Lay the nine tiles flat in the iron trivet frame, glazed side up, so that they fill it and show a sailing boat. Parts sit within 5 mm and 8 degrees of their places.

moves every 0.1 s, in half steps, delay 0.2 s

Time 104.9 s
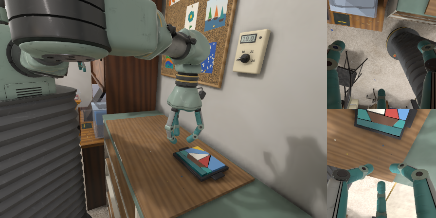C517 R518551351500600501529501404038t500473647i524513647m477513647e474490296 L366520492500600500591500459142t500582647i571459647m429459647e298478496

hold
hold
hold
hold
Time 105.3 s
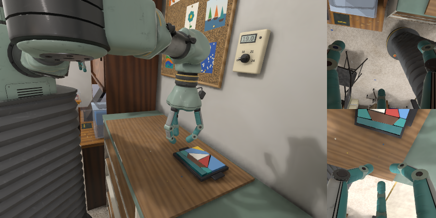C517 R518551350499600501528501404038t500473647i524513647m477513647e473490296 L366520493500600500591500459142t500582647i571459647m429459647e298478496

hold
hold
hold
hold
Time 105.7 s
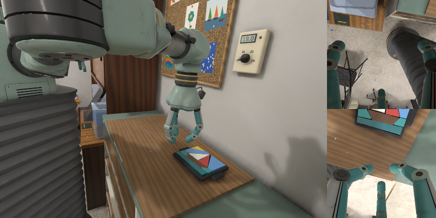C517 R518551350499600501528501404038t500473647i524513647m477513647e473490296 L366520493500600500591500459142t500582647i571459647m429459647e298478496

hold
hold
hold
hold
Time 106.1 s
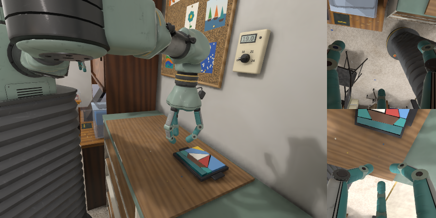C517 R518551350499600501528501404038t500473647i524513647m477513647e473490296 L366520492500600500591500459142t500582647i571459647m429459647e298478496

done
